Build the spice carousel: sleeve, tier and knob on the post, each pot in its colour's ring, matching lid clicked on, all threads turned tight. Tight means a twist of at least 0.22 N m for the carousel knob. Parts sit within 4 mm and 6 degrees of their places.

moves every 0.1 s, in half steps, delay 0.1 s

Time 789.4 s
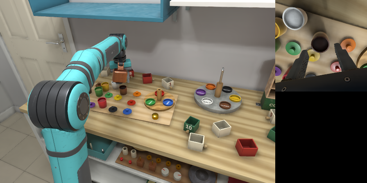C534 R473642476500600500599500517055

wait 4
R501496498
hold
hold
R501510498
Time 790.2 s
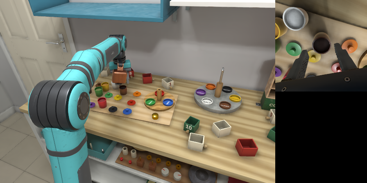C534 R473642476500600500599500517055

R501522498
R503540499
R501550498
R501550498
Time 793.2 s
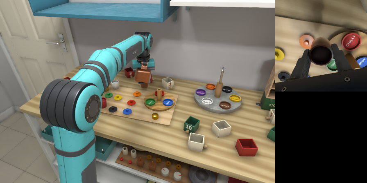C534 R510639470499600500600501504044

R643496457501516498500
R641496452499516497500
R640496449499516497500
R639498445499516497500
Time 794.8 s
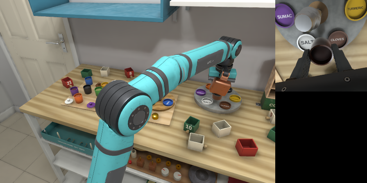C534 R596640436499600500595501470044

R529520482
hold
hold
hold
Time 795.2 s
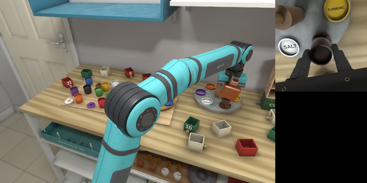C534 R602643433500600500595500468044

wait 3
R496496498
hold
hold
R496504498
R496512498
R496518498
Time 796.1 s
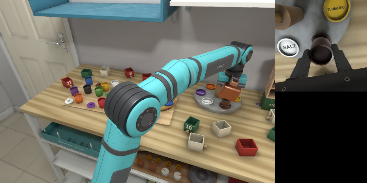C534 R601645433500600500595500468044

R499518497
R499518497
R497516497
R496510498
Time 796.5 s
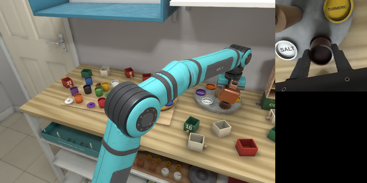C534 R602648433500600500595500468044

hold
R498498499
hold
hold
R499498497500500500510
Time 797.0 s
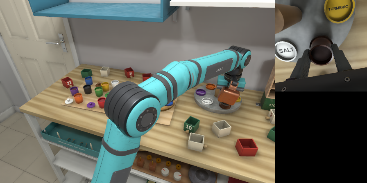C534 R601649433500600500595500468044

hold
hold
hold
R496488498
R496474500
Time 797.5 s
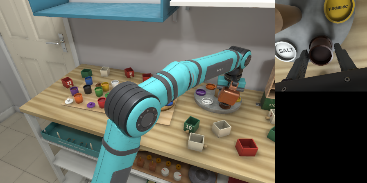C534 R601649433500600500595500468054

R485452504501496498500
R469430511501492498500
R442428518500484500500
R412440532500474500500
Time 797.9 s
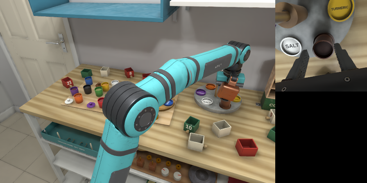C534 R598640434500600500596500471054

R389462541500466500500
R374478550502462501500
R367486551502460501503
R364492552502460501500
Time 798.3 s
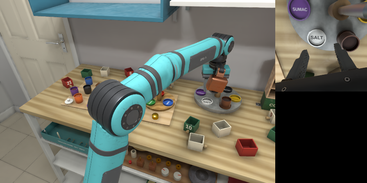C534 R580636442500600500600500490057

R362492551500458500500
R362492551500458500500
R362492551500458500500
R364494552500460500500
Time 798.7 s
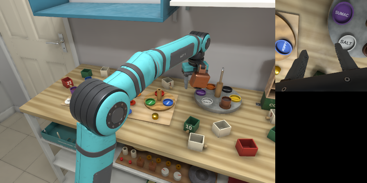C534 R558635450501600500599499513057

R363494554499460502500
R363496554501460503500
R363496554501460503500
R363496554502460501500
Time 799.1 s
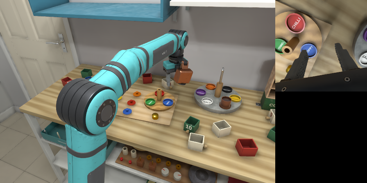C534 R537635459500600500594500534057

R361496553502458501500
R363498554500458500500
R362500556500458500500
R364500557500460500500
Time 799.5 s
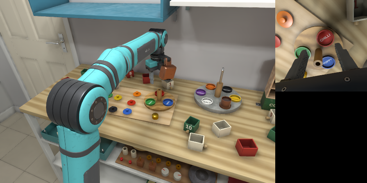C534 R516635468500600500584500555057

R362500556502460501500
R365500555502460501500
R365500555502458501500
R364502557501458503500
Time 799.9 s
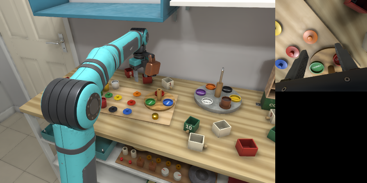C534 R495635477501600500570500572057

R364502557499458502500
R364502557499458502500
R370508555500460500500
R378516550502464501500
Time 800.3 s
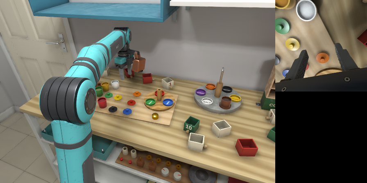C534 R474636486500600499552500586057

R400524540502470501500
R432534527502480501500
R461532514
hold
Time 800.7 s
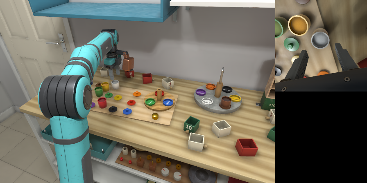C534 R461641492501600500540500592057

R494508499499498502500
R498500499
hold
hold
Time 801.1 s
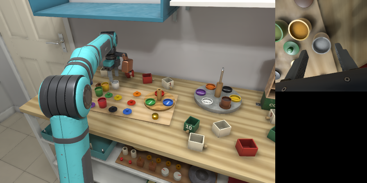C534 R460642492500600500539500592057

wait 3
R501498498
hold
hold
R501510498
R502522496
R501540498
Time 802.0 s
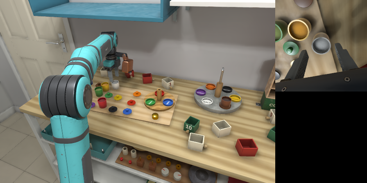C534 R460644492500600500539501592057

R501550498
R501548498
R501538498
R499522497
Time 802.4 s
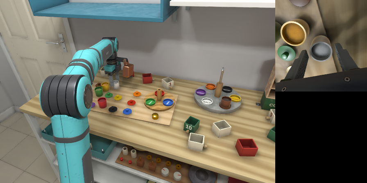C534 R461651492500600500539500592057

R499512497
hold
R501500498501500498460
R501498498501500498460
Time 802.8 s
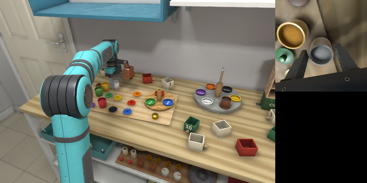C534 R461653492500600500539500592048

R501496498500500500460
R499496497500500500490
R501496498500500500490
R499496497502500501490
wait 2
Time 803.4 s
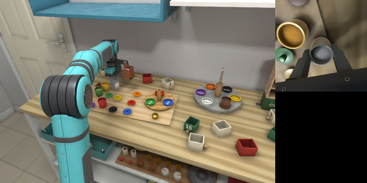C534 R461653492500600500539500592044

R501498498500500500500
hold
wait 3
R501482498
R506464496
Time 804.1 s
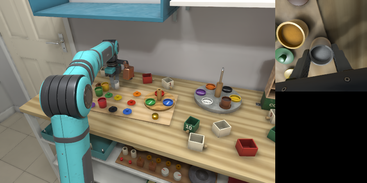C534 R461653492500600500539500592044

R524442491
R547430481
R578436471500498500500
R606452461
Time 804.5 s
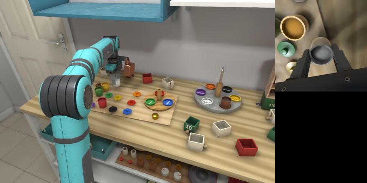C534 R465645490500600500539500592044

R625472454500496500500
R633484451
R635488450
R636490448501496498500
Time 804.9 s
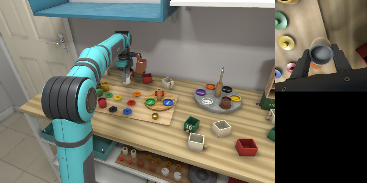C534 R484641484499600500537500593044

R636490448
R636492448
R636494448499498497500
R637494446498496499500
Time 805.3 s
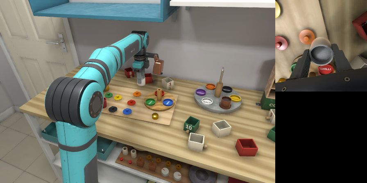C534 R505640476499600501536500593044

R635494445
R634496442
R632496442501498498500
R631496439501496498500
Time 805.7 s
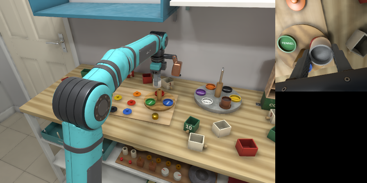C534 R527639468499600500534500594044

R631496439
R632496437
R630496436499498497500
R629496434499496497500
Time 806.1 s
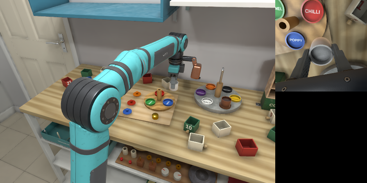C534 R548639458499600500533500595044

R629496434
R627498433
R621504437500498500500
R611510441500498500500
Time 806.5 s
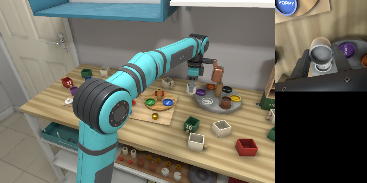C534 R568639448500600500531500595044

R584518456
R557526470
R529520484
R511510490
